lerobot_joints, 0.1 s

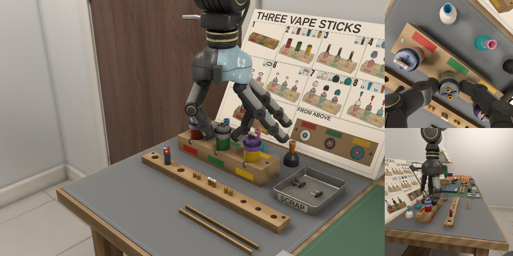R joints -21 38 -3 107 3 35 65, 669 206 78, 1 0 -100, 65 -76 0, 31, tips 0 -28 176, 30 125 157, 0 26 178, -30 119 162. Torso joints 499. Camera 145 -393 448, 54 73 -42, 79 -61 -3
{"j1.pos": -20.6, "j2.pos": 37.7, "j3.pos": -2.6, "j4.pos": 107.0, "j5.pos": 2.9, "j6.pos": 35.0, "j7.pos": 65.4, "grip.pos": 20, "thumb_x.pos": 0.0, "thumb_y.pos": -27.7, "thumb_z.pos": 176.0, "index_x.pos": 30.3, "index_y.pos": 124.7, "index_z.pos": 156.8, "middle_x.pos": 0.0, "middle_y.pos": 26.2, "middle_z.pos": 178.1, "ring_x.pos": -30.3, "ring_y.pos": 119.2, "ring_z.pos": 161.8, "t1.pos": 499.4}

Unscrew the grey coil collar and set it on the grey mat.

{"j1.pos": -17.1, "j2.pos": 37.8, "j3.pos": 2.0, "j4.pos": 106.9, "j5.pos": -1.9, "j6.pos": 35.0, "j7.pos": 52.9, "grip.pos": 9, "thumb_x.pos": 0.0, "thumb_y.pos": -20.7, "thumb_z.pos": 174.0, "index_x.pos": 30.3, "index_y.pos": 117.7, "index_z.pos": 162.8, "middle_x.pos": 0.0, "middle_y.pos": 12.1, "middle_z.pos": 174.1, "ring_x.pos": -30.3, "ring_y.pos": 116.2, "ring_z.pos": 163.7, "t1.pos": 499.6}
